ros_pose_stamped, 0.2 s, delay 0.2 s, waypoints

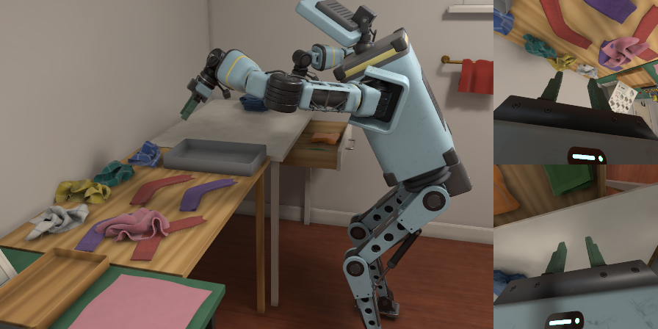R 458 -393 935, 17 0 -99, 1 100 0, 37. L 665 370 1067, 54 29 -79, -46 89 2, 48. Base. Camera -11 1817 1489, 28 -89 -36, -95 -30 -2
right_pose: {position: {x: 0.4585, y: -0.3926, z: 0.9349}, orientation: {x: 0.004, y: 0.996, z: -0.001, w: 0.085}}
right_gripper: {position: 0.0366}
left_pose: {position: {x: 0.6651, y: 0.3696, z: 1.0671}, orientation: {x: -0.221, y: 0.920, z: 0.083, w: 0.312}}
left_gripper: {position: 0.0484}
base: {forward: 0.0000, left: 0.0000, turn_left: 0.000}

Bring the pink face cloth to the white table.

right_pose: {position: {x: 0.4570, y: -0.3923, z: 0.9349}, orientation: {x: 0.004, y: 0.996, z: -0.005, w: 0.087}}
right_gripper: {position: 0.0372}
left_pose: {position: {x: 0.6637, y: 0.3697, z: 1.0681}, orientation: {x: -0.221, y: 0.920, z: 0.083, w: 0.312}}
base: {forward: 0.0051, left: 0.0684, turn_left: -0.001}
